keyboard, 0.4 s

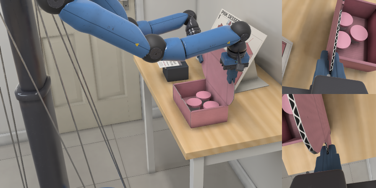R 308 754 1379, -4 97 24, 99 0 17, 2. L 239 804 1671, 22 65 -73, -96 0 -29, 6. Base. Camera 966, -3 50 86, 100 6 0

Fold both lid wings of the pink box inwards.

R> a7 f1 e14 x2 L> a12 s6 q14 x6
